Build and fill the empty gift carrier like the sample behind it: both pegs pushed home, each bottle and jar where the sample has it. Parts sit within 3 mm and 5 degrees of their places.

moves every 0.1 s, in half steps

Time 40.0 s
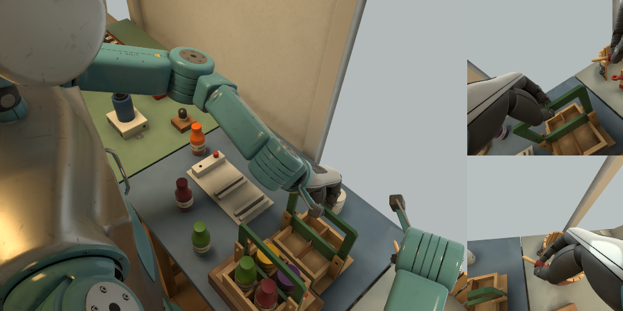C548 R580656327481591538598519503004t516533624i516559625m507545563e526628249 L549660357517598488426505433003t515461623i520443625m504443625e479612406

L500536500e496512495
L499536498e496512495
L500532500e496512495
L500526500
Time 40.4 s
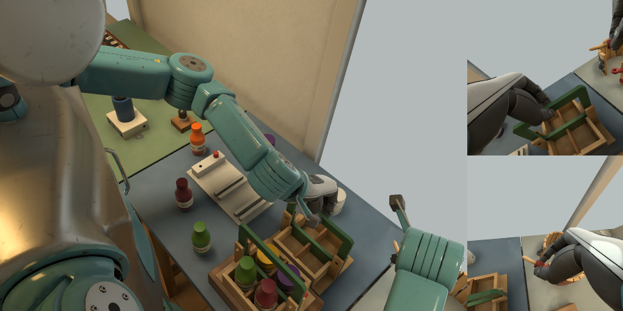C548 R580656327481591538598519503004t516533624i516559625m507545563e526627249 L549667357517598488426505433003t515461623i520443625m504443625e478615405

L500516500
L500508500
L500504500
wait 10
R496504498501504502500
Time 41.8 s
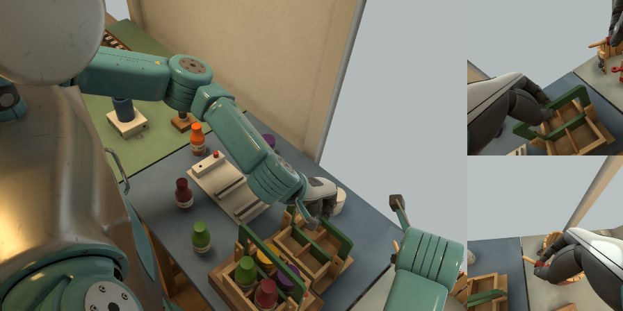C548 R580656327481591538598519503004t516533624i516559625m507545563e526627249 L549668357518598488426505433002t515461623i520443625m504443625e478616405

R490510497502508506500
R484518495504514512500
R475524494508520517500
R471530492510526520500
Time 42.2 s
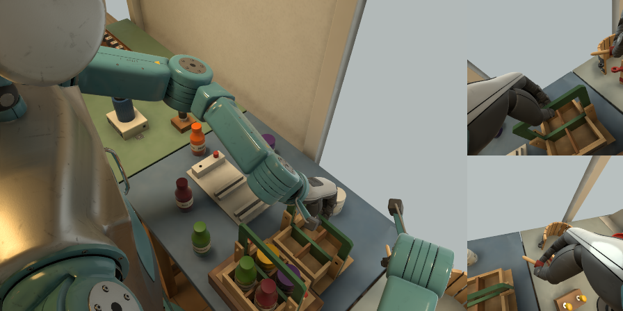C548 R576660326477587544595529492004t516533624i516559625m507545563e524629248 L549668357518598488426505433002t515461623i520443625m504443625e478616405

R470532490510528520500
R468532491510528520500
R467534490508526521500
R467534490508526521500
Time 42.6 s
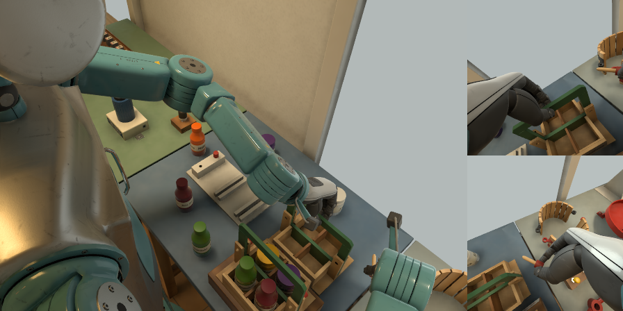C548 R569667325475580555586544476004t516533624i516559625m507545563e519634245 L549668357518598488426505433002t515461623i520443625m504443625e478616405

R467532490508528521500
R467532490510528523500
R468534491511528522500
R467534492510528520500
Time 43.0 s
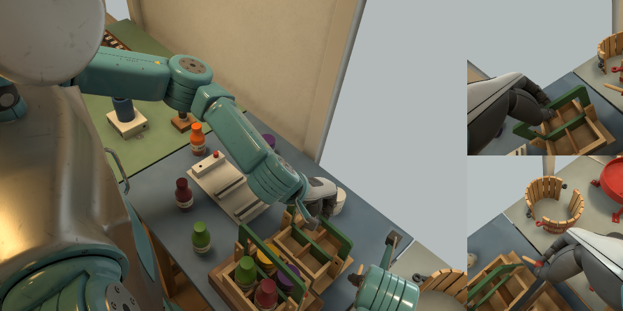C548 R562674323475571566572559463004t516533624i516559625m507545563e514638243 L549668357518598488426505433002t515461623i520443625m504443625e478616405

R465534496508526521500
R465538506508526521500
R463542518508526521500
R463542528509526518500
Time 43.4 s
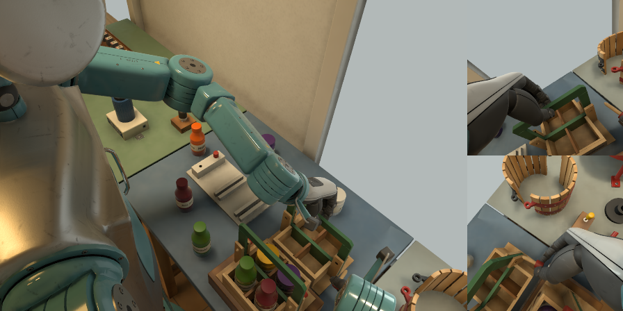C548 R554682326479563575553572455004t516533624i516559625m507545563e507643243 L549668357518598488426505433002t515461623i520443625m504443625e478616405

R465540534509524518500
R474532529505518514500
R484520519503512508500
R493508508
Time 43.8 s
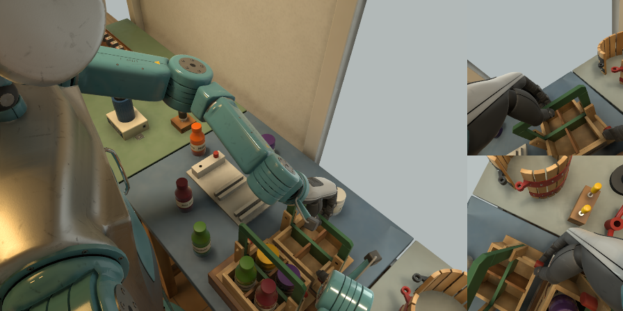C548 R549687331483558580541577452004t516533624i516559625m507545563e503648247 L549668357518598488426505433002t515461623i520443625m504443625e478616405

hold
R500500500
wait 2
R503500500
R505500504
R506500505498500501500
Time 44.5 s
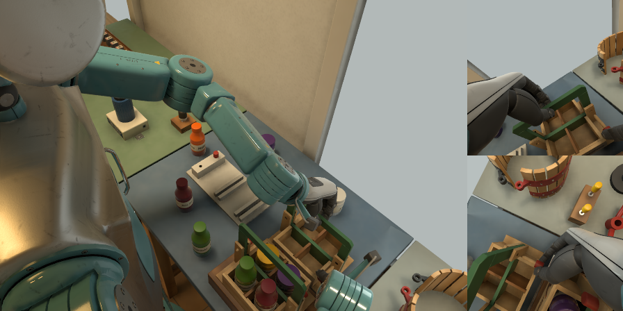C548 R550687331483558580542577452004t516533624i516559625m507545563e503649248 L549668357518598488426505433002t515461623i520443625m504443625e478616405

R508500507
R509500508
R509500508
R510500507 Lm500505498
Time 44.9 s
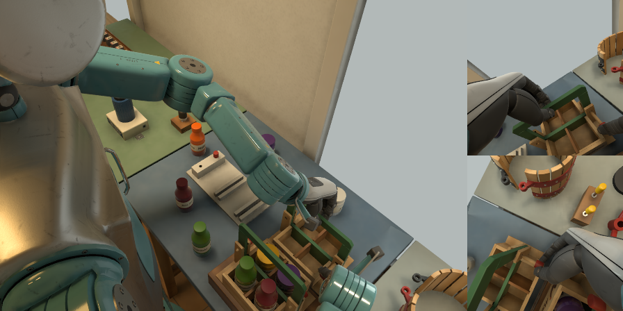C548 R551687333483559579541577452004t516533624i516559625m507545563e504649250 L549668357518598488426505433002t515461623i520443625m504443625e478616405

R510500507
R510500507
R509500508
R509500508
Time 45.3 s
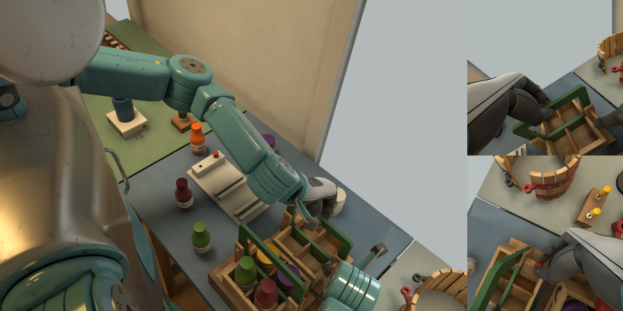C548 R553687335483559579541577452004t516533624i516559625m507545563e506649252 L549668357518598488426505433002t515461623i520443625m504443625e478616405

R510500507
R509500506
R508500507e512496506
R509500508
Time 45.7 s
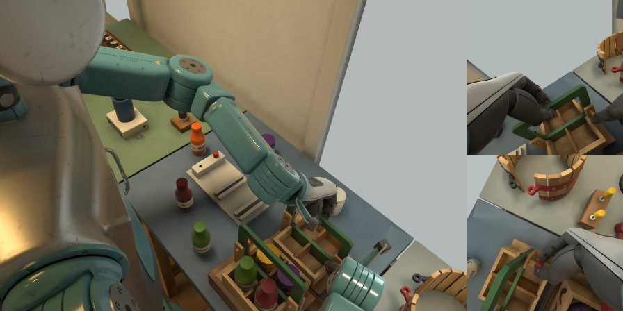C548 R555687336483559579541577452004t516533624i516559625m507545563e507648254 L549668357518598488426505433002t515461623i520443625m504443625e478616405

R510500507
R509500508
R508500507
R506500505
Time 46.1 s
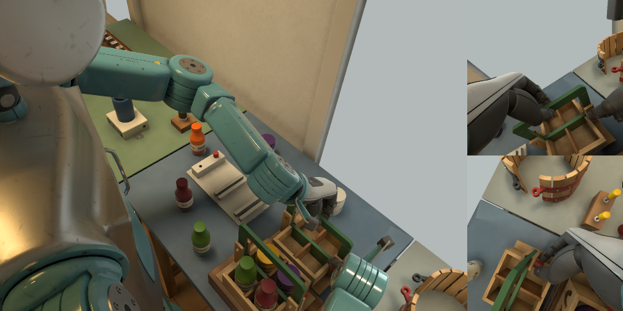C548 R557687338483559579541577452004t516533624i516559625m507545563e509648256 L549668357518598488426505433002t515461623i520443625m504443625e478616405

R505500504
hold
hold
Rt503509498i501492498 Lt501485494i500511496
Rt501504499i500497499 Lt500493497i500505498m500502499
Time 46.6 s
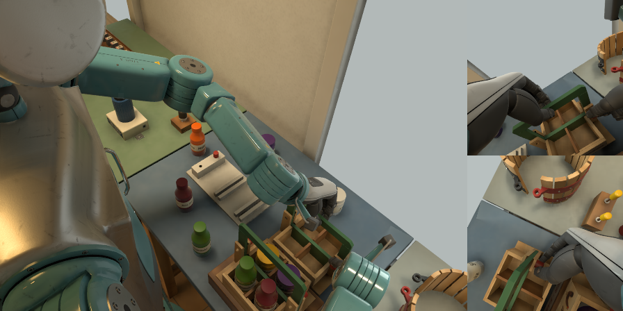C548 R557687338483559579541577452004t515533624i516559625m507545563e509648256 L549668357518598488426505433003t515461623i521443625m504443625e478616405

Rt500499500i500500499 Lt500501500i500499500m500499500
Ri500501500 Lt500501500
Rt500498500i500501500 Lt500502500i500498500m500498500
Rt500498500i500502500 Lt500502500i500498500m500498500
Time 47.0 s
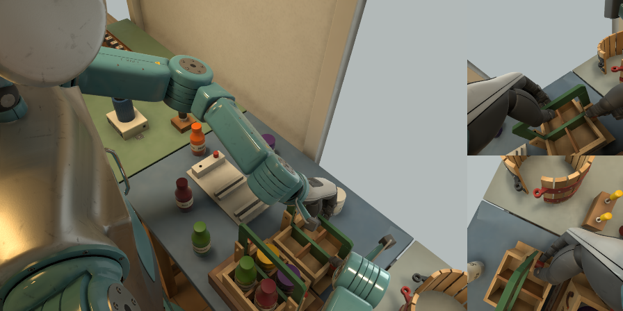C548 R558687338483559579541577452006t515532624i516561625m507545563e509648256 L549668357518598488426505433006t515463624i521441625m504441625e478616405

Rt500496500i500504500 Lt500504500i500496500m500496500
Rt500494500i500506500m500499505 Lt500507500i500494500m500494500
Ri499506500m500499504 Lt500507501
Rt500497500m500499508
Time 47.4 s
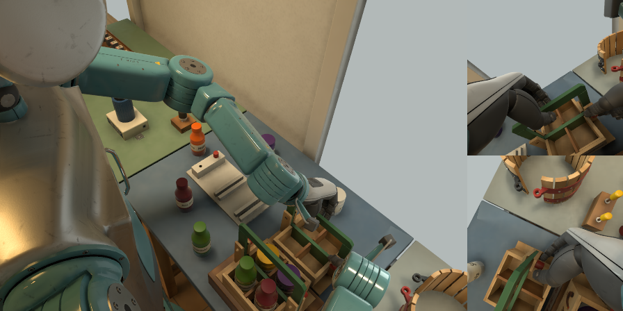C548 R558687338483559579541577452014t515526624i516566625m507544566e509648256 L549669357517598488426505433018t515469624i521436625m504436625e478616405

Rm500500505
hold
Rm499500502
R492498493m499500502 L500490500
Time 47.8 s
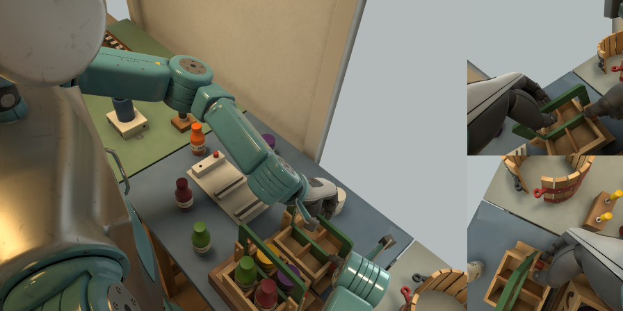C548 R558687338483559579541577452016t515525624i515568625m507544571e509648256 L549669357517598488426505433021t515471624i521435625m504434625e478616405

R481494484500498500500 L500476500t500501500
R477482480499492496500m500500502 L500456500506504501500
R477472480499482488500m500500502 L499442498513512500500i500499500
R482464483500474483500 L490448510520520500500
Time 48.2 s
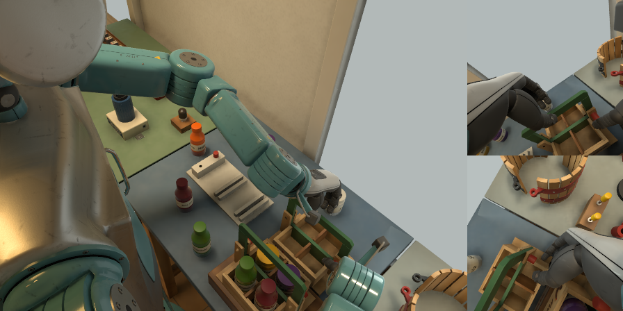C548 R553684334480560578547575454016t515525624i515569625m506543573e507647251 L549660357517598492423508437022t515472624i521435625m504434625e479612405

R486460488500470480500 L476470525526524501500t500501500m500499500
R488458491500468480500 L466492538528526501500e489474546
R488458491498468481500t500501500 L457504547528526501500e482478553
R488458491499468478500t500503500i500497500 L455510551526526501500e476482555
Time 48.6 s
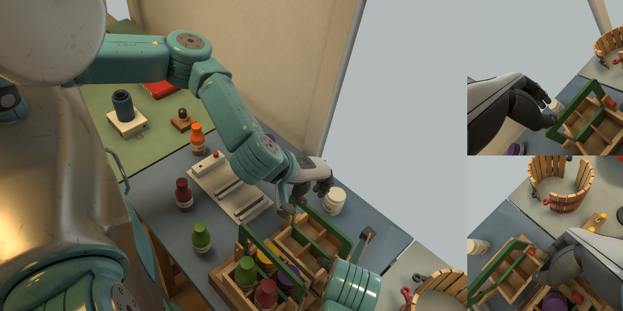C548 R550675332472564572567566467016t515525624i515569625m506543574e509643244 L542657365517598508413519455024t515473624i521434625m504434625e477606414

R490460493499468478500t501500500i501500500 L454512552526526501500t501501500i500499500m500499500e473484555
R490462497500468480500t500499500i500499500 L454514552527526502500
R492464506500468480500t500499500 L454514552527526502500
R495466514499468478500 L454512552528526501500
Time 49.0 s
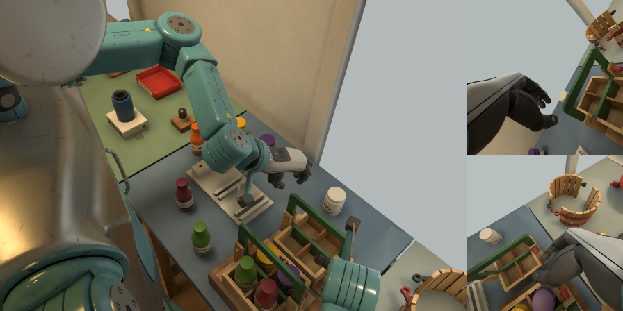C548 R548667331467569564583554484015t515526624i515568625m506543574e511639240 L532659376519595524406525477025t515473624i521433625m504433625e471603426

R498470521499468478500 L452512553528526501500t500501500i500499500e468480544
R499474528500468480500 L454514552527526502500e466474545
R502476536500468480500 L454512552526526501500m500499500
R503476540499470478500 L452514553526526501500
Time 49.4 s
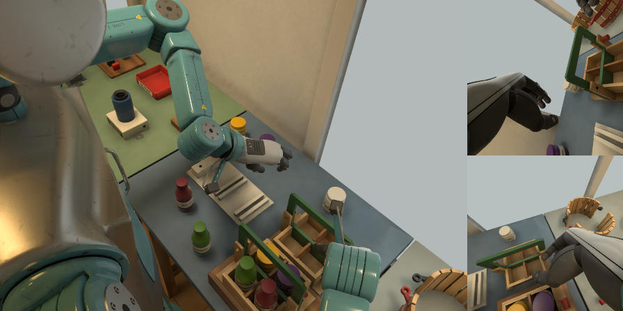C548 R547662336464575555591540505015t515526624i515568625m506543574e515637243 L522662388525589538404527501027t515474624i521432625m504433625e463599435

R502476543499470478500t500501500 L452514553528526501500
R501478542500468480500t500503499i500497499 L453514550528526501500e459480536
R503480540500468480500t500500501i500500501 L453512550527524502500t500501500i500499500e450484540
R503478540499468478500t500502500i500498500 L452514553526524501500e431504544
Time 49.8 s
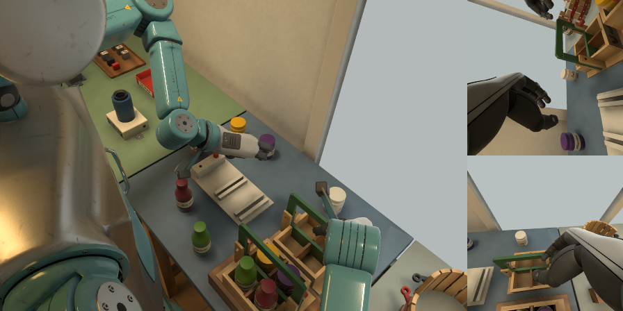C548 R548657345464581546593526526013t515527624i515567625m506543574e520636250 L512664400533580550406524525027t515474624i521432625m504432625e453596444

R501478542499470478500t500505499i501494499m500500498 L452514556527526500500m500499500e415514546
R501478542499470478500t500499500i500500499m500500501 L451514554528526501500e402520543
R503478540500468480500t500499500i500501500m500500501 L452514553527526502500t500501500e395518536
R502490536500468480500 L453514555526526501500e390510530
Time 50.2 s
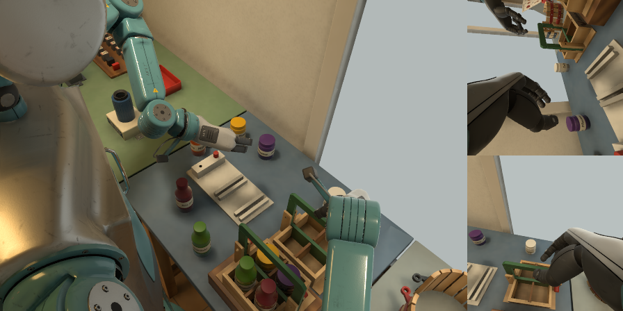C548 R549652353468587538587512547012t515528624i516565625m506543574e524634257 L502666412543569557413516547029t515475624i521431625m504431625e433600453

R502506529499468478500 L453514555527526500500t500501500i500499500e384510522
R500520517500474480500 L452514553527526500500e387506512
R499532508500480487500 L454514552526524501500e392502503
R498528501500488493500 L463510540520518500500e416498498
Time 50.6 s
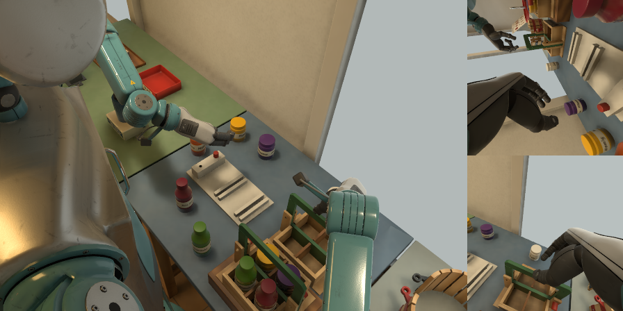C548 R549656358473591531577501564013t515527624i516567625m506543574e525634259 L493669423555558561424505564030t515476624i521430625m504431625e409601456

L476506528513512500500e448496497
L488504514506508501500e473496498
R502500499 L498502507503502500500e492500499
L501500502
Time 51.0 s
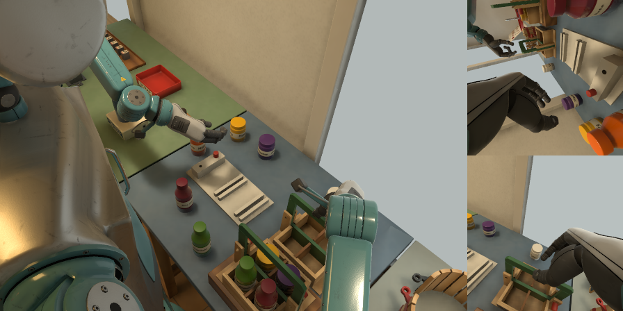C548 R549658357473591530576500565013t515527624i516567625m506543574e525634259 L490670427558554561428500569030t515476624i521430625m504431625e402600456

hold
hold
Lt500502500i500497501m500501499
Lt500511502i499487503m501512491
Lt500524501i497475501m501522475
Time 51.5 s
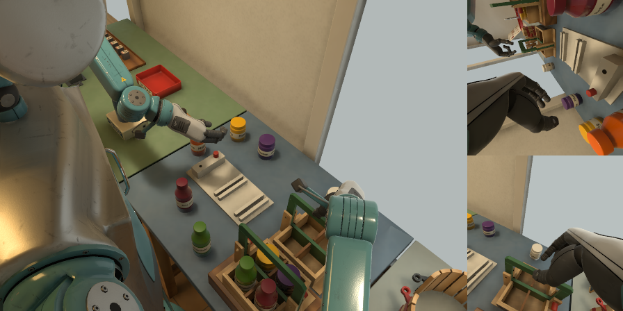C548 R549658357473591530576500565013t515527624i516567625m506543574e525634258 L490670427558554561427500569033t515478625i521426626m504434623e402600456

Lt500530499i495473498m502522461
Lt500527497i495477496m501514463
Li498486497m500503477
Li498493498m501502490
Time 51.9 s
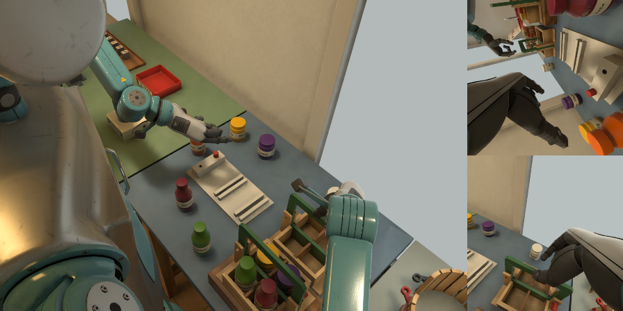C548 R549658357473591530576500565013t515527624i516567625m506543574e525634258 L490670427558554561427500569069t515510624i516396624m506456581e402600456

Lm501501494
Li499500500
Lm500500497
hold
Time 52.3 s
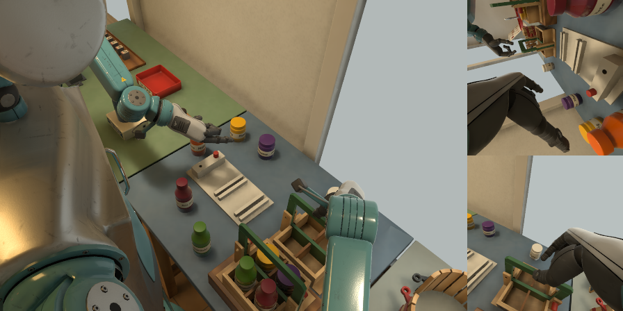C548 R549658357473591530576500565013t515527624i516567625m506543574e525634258 L490670427558554561427500569072t515513623i515394624m506457575e402600456

R500502500 Lt500496501i500510502
R500506500 Lt500490502i500511502
R500514500 Lt500489501i500511501
R500526500502498499500 Lt500487501i500511500
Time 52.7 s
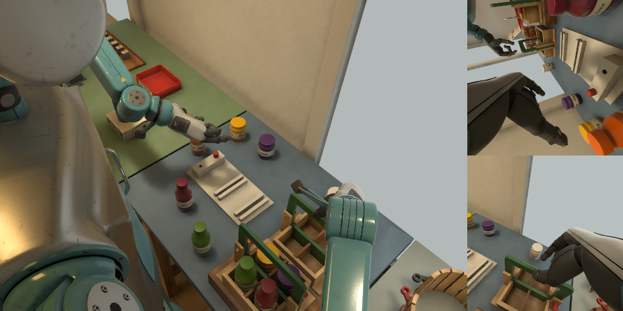C548 R549659357473591531576500565013t515527624i516567625m506543574e524635258 L490670427558554561427500569061t515506624i515404626m506457575e402600456

R500534500 Lt500489500i500511500
R503536500500500500500 Lt500489500i500511500
R501530502t500504500i500496500 Lt500490500i500511500
R500522500 L500502500t500490500i500511500
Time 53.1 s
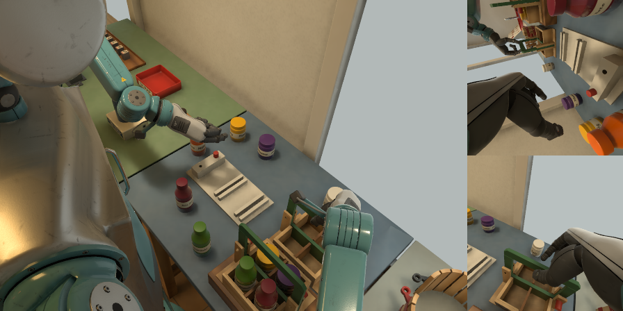C548 R549666357473591531575500566012t515528624i516566625m506543574e522637258 L490670427558554561427500569038t515491625i515419626m506457575e402600456

R500514500t500504500i500496500 L500506500t500490500i500512500e496508498
Rt500501500 L500510500t500491500i500506500e498512497
Rt500506498i500494498m500500498 L500512500t500491500i500505500e499510498
Rt500502500i500497500m500501500 L500514500t500499499i500506499m500500499
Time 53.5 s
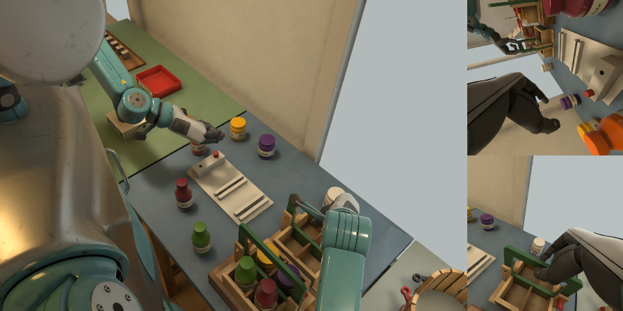C548 R549668358473591531575500566006t515532624i516562625m506543574e522637258 L490672427558554561427500569023t515480625i515428626m506457574e402602455

Rt500503500i500497500 L499520498t500500499i500502500m500499500
Ri500499501m500500501 L500522500t500500499i500501500
Rt500502501i501497501 L500522500t501491499i501507499m500500499
Rt500503500 L500522500t500500501i500499500m500500501
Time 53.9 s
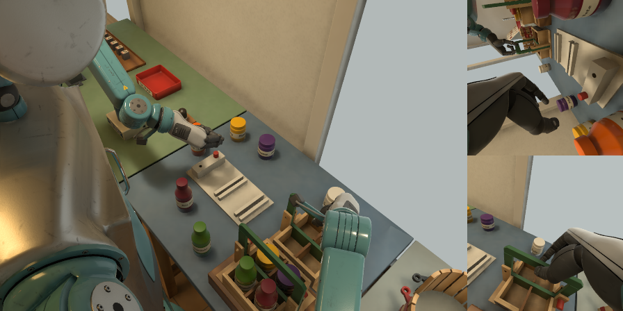C548 R549668358473591531575500566002t515535624i516558626m506544574e522637258 L490676427558554561427500569019t515478624i516432625m506456574e403604455

Rt500503499i500496499 L500522500t500501501i499500500m500500501
Rt501512496i502488495m500500497 L500522500t500501501i499496501m500500501
Rt502519493i503481492 L499522498i500498500
Rt502521492i504480491m500500497 L499520498i500499500
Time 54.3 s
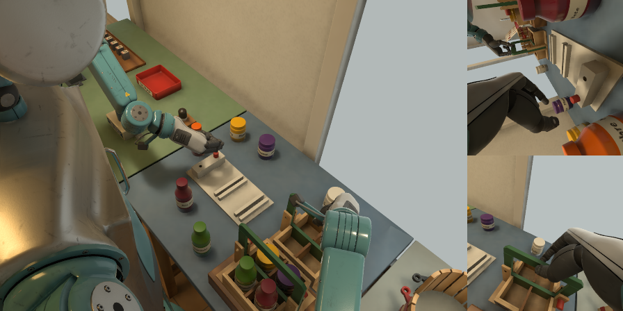C548 R549668358473591531575500566000t516537624i517555625m506544572e522637258 L490681427558554561427500569019t515477625i515431626m506456575e405607455

Ri503481492m500500497 L500518500
Rm500500497 L500516500
Rm500500497 L500514500
Rm500500497 L500510500
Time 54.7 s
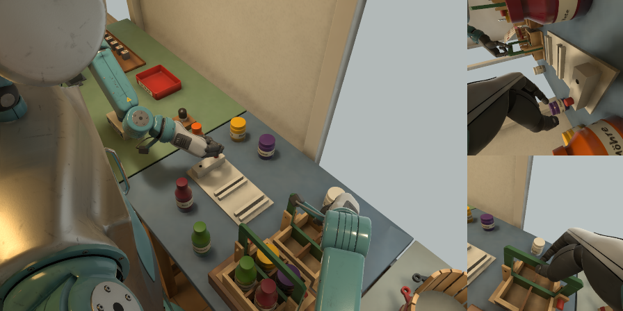C548 R549668358473591531575500566000t515538624i516555625m506544569e522637258 L490684427558554561427500569018t515476625i515431626m506456575e407609454

hold
Rm500500497
L498500501
Rm500500497
hold
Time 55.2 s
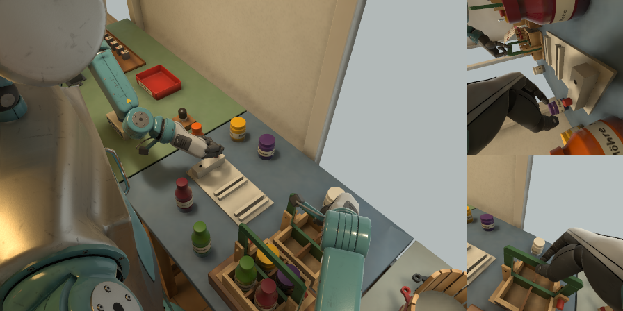C548 R549668358473591531575500566000t515538624i516555625m506544565e522637258 L489685427558554561427500569018t515476625i515431626m506456575e407609454

hold
Rm500501498
R500502500
R500504500
R499506498
R499506498
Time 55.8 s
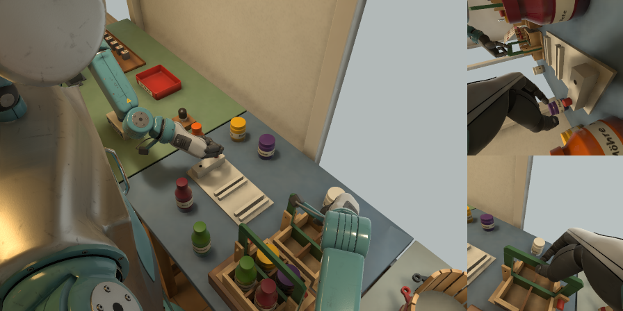C548 R549668358474591531575500566000t515538624i516555625m506545563e521637258 L489685427558554561427500569018t515476625i515431626m506456575e407609454

hold
R500506500
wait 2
L502506499
L502512499
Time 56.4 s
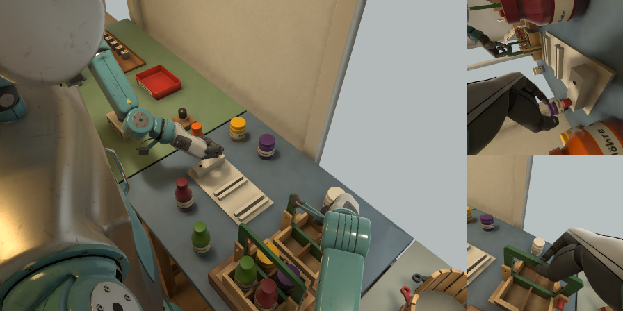C548 R549668358474591531575499566000t515538624i516555625m506545563e521637258 L490686427558554561427500569018t515476625i515431626m506456575e407610454

L500522500
L500530500
L499534498e519516496
L499532498t500496500i500503500
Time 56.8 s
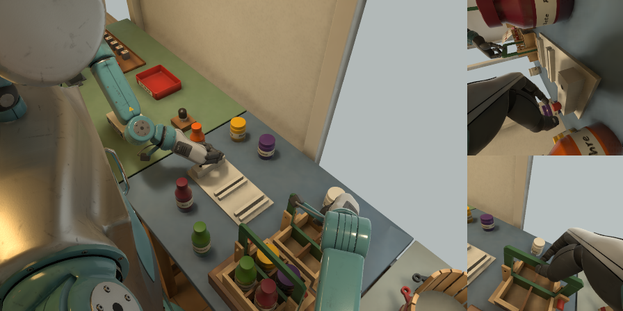C548 R549668358474591531575499566000t515538624i516555625m506545563e521638258 L489691427558554561427500569018t515476625i515431626m506456575e410613453

L500524500t500494500i500506500
L500516500t500494500
Lt500494500i500506500
Lt500495500i500506500
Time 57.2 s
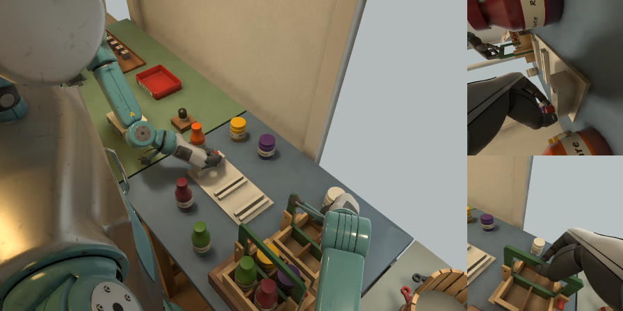C548 R549668358474591531575499566000t515538624i516555625m506545563e521638258 L489695426558554561427500569009t515470625i515436626m506457575e411615452

Lt499495500i500506500
Lt500495500i501506500
Lt500498499i501503499
Lt501494498i501507498m500500498
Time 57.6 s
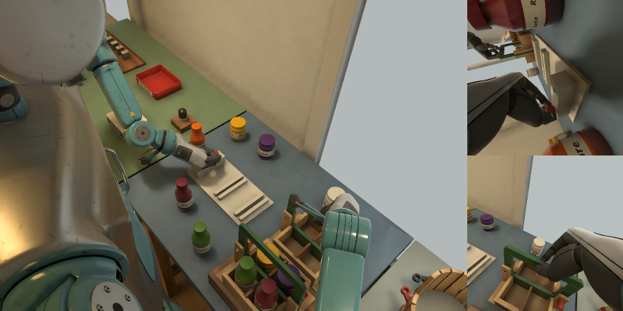C548 R549668358474591531575499566000t515538624i516555625m506545563e521638258 L489695426558554561427500569004t515467625i516440626m506456575e411615452

Lt501490496i501510496m500500497
Lt501489496i502511496
Lt501489497i502512496m500500497
Lm500500497
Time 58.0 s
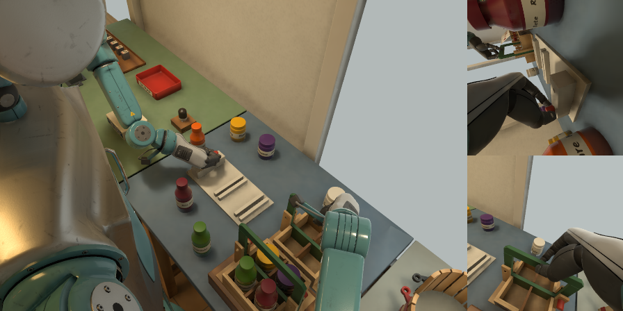C548 R549668358474591531575499566000t515538624i516555625m506545563e521638258 L489695426558554561427500569003t516466624i516441626m506456571e411615452

Lm500500497
L500496500m500500497
L501488502
L501474502m500500497
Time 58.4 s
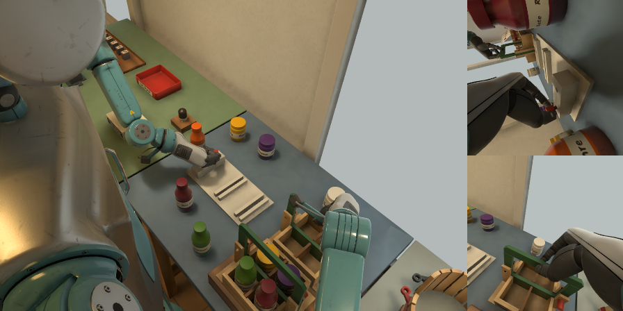C548 R549668358474591531575499566000t515538624i516555625m506545563e521638258 L489693427558554561427500569003t516466624i516441626m506456568e411614453

L502464499501502502500
L502468493506506501500m500500497
L508474487511510502500
R499508498 L510486477516516505500m500500497
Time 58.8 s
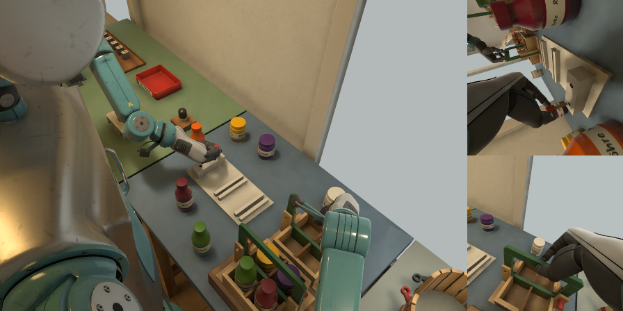C548 R549668358474591531575499566000t515538624i516555625m506545563e521638258 L490687425560552561430497572003t516466624i516441626m506456565e409611454

L514496472522520506500
L516502468526524505500
R500506500 L516502465528526507500e525510496
L516502465528526507500
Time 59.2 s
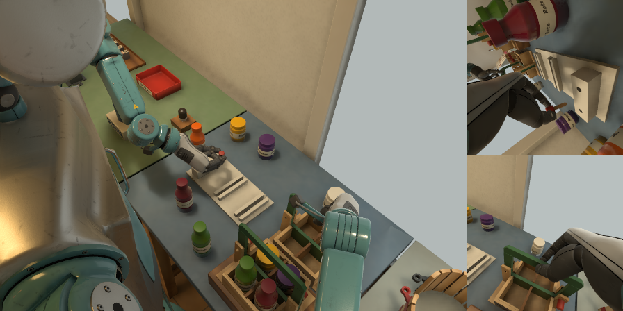C548 R549668358474591531575499566000t516538624i516555625m506545563e521638258 L494686418568544559444480580003t516466624i516441626m506456563e414612453

L515504466528524507500
L518504467528524507500e531508494
L518504467526524508500e528508494
L516502468526526508500
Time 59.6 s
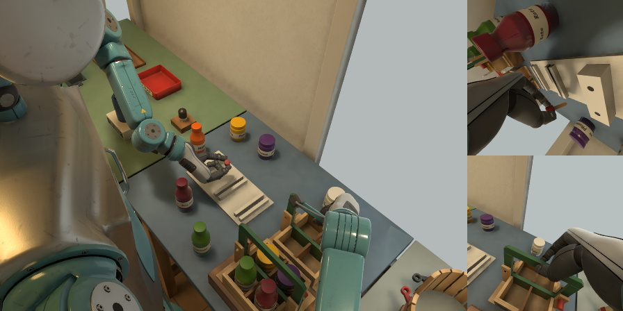C548 R549668358474591531575499566000t516538624i516555625m506545563e521637258 L497687411576536554460461583003t516466624i516441626m506456563e420613452

L515502466528526507500e535504494
L518502467528526507500e533508490
L518504467528524507500e540504490
L516502468528524507500e544498489
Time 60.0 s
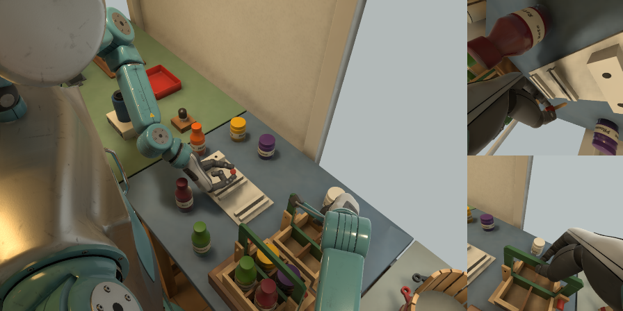C548 R549668358474591531575499566000t516538624i516555625m506545563e521638258 L501687403585529544480440578003t516466624i516441626m506456563e428614450

R499508498 L516502468528526507500e539502488
L516502468528526507500e540500487
L519502468528524507500e541502484
L519502468528524507500e540502483
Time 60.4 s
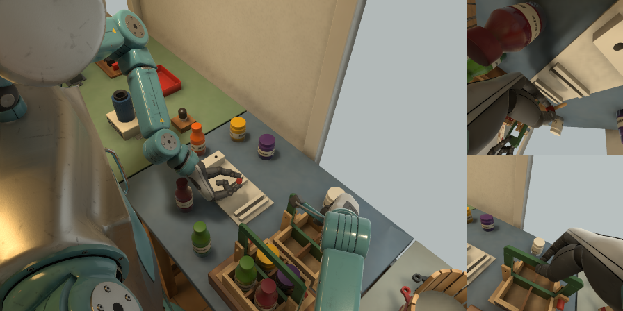C548 R549668358474591531575499566000t516538624i516555625m506545563e521638258 L505687395591526534497425566003t516466624i516441626m506456563e437614448

L518502467526524508500
L518502467526526508500
L519502468528526507500e542498479
L517502470528524507500e539500478
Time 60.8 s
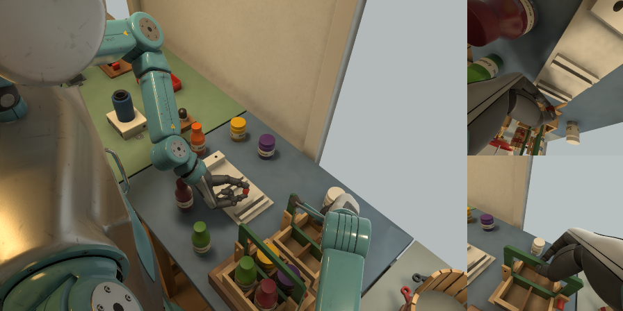C548 R549668358474591531575499566000t516538624i516555625m506545563e521638258 L509687389594525523510415551003t516466624i516441626m506456563e447613443

L516502468528524507500e541500474
R500506500 L519500468528526507500e541496474
L519500468528524507500e544490472
L519500468528524507500
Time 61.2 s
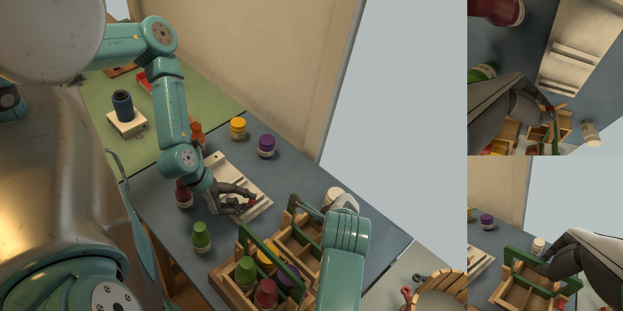C548 R549668358474591531575499566000t516538624i516555625m506545563e521638258 L513688381596527509523406527003t516466624i516441626m506456563e456613438

L519500468528524507500e545488467
R499508498 L519500468526526508500e536496468
L518502467526526508500
L520500467528524507500
